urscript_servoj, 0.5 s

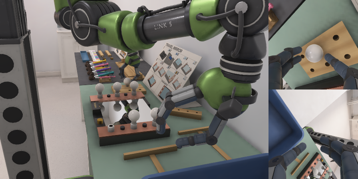R joints 58 17 88 0 -105 148, 260 -593 283, -58 29 -76, -68 34 65, 31, tips 0 -24 145, 12 23 146, -12 23 146. L joints 17 -4 81 23 -65 114, 411 309 75, -20 17 -97, 72 -64 -26, 51, tips 0 34 145, 12 -33 147, -12 -34 147. Torso joints 837. Base. Camera 90 -908 505, 27 89 -37, 96 -28 3
servoj([1.0089, 0.2954, 1.5297, -0.0011, -1.8262, 2.5911]) # right
rq_move(193) # right
set_thumb([0.000, -0.024, 0.145]) # right
set_index([0.012, 0.023, 0.146]) # right
set_middle([-0.012, 0.023, 0.146]) # right
servoj([0.2907, -0.0711, 1.4193, 0.4058, -1.1430, 1.9979]) # left
rq_move(152) # left
set_thumb([0.000, 0.034, 0.145]) # left
set_index([0.012, -0.033, 0.147]) # left
set_middle([-0.012, -0.034, 0.147]) # left
set_torso([0.837])
set_base([0.000, 0.000, 0.0000])

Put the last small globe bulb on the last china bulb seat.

set_index([0.012, 0.024, 0.146]) # right
servoj([0.2948, -0.0589, 1.3630, 0.4228, -1.1008, 1.9713]) # left
rq_move(154) # left
set_thumb([0.000, 0.033, 0.146]) # left
set_index([0.012, -0.032, 0.147]) # left
set_middle([-0.012, -0.032, 0.147]) # left
set_base([0.000, 0.000, -0.0001])
